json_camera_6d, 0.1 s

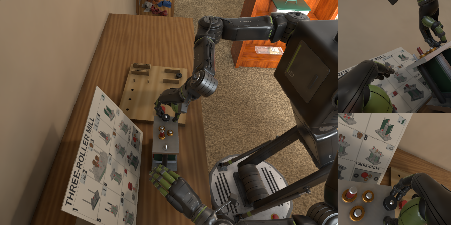R -5 12 901, -5 66 75, -88 -39 28, 39, tips 15 20 124, 23 74 125, 6 73 125, -10 41 66, -21 39 59. L -7 220 785, -57 -6 82, 44 82 37, 96, tips 15 12 123, 21 -106 124, 4 -106 125, -13 -107 122, -28 -104 102. Base. Camera 839, 5 -67 -74
{"right": {"position": [-0.005, 0.012, 0.901], "rotation": [-0.475, 0.639, -0.605, -0.878, -0.387, 0.280], "gripper": 0.039, "thumb": [0.015, 0.020, 0.124], "index": [0.023, 0.074, 0.125], "middle": [0.006, 0.073, 0.125], "ring": [-0.010, 0.041, 0.066], "little": [-0.021, 0.039, 0.059]}, "left": {"position": [-0.007, 0.220, 0.785], "rotation": [0.693, -0.572, 0.438, 0.440, 0.818, 0.371], "gripper": 0.096, "thumb": [0.015, 0.012, 0.123], "index": [0.021, -0.106, 0.124], "middle": [0.004, -0.106, 0.125], "ring": [-0.013, -0.107, 0.122], "little": [-0.028, -0.104, 0.102]}, "base": [0.000, 0.000, 0.000]}

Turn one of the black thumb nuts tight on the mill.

{"right": {"position": [-0.012, 0.015, 0.898], "rotation": [-0.476, 0.641, -0.603, -0.878, -0.388, 0.281], "gripper": 0.039, "thumb": [0.016, 0.020, 0.124], "index": [0.023, 0.073, 0.125], "middle": [0.006, 0.074, 0.125], "ring": [-0.010, 0.041, 0.066], "little": [-0.021, 0.039, 0.059]}, "left": {"position": [-0.008, 0.222, 0.785], "rotation": [0.694, -0.572, 0.437, 0.441, 0.817, 0.371], "gripper": 0.096, "thumb": [0.015, 0.012, 0.123], "index": [0.021, -0.106, 0.124], "middle": [0.004, -0.106, 0.125], "ring": [-0.013, -0.107, 0.122], "little": [-0.028, -0.104, 0.102]}, "base": [0.000, 0.000, 0.000]}
